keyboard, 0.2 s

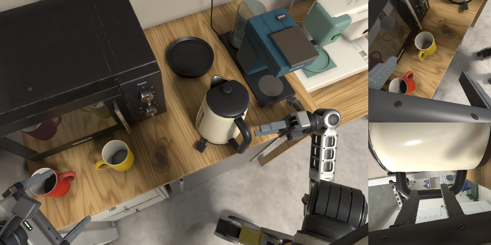R 233 680 245, -98 -2 -19, -3 100 7, 39. L -235 510 37, 22 81 54, 62 31 -72, 110. Camera 790, 1 93 37, 100 -1 0

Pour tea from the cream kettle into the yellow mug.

R> a21 s4
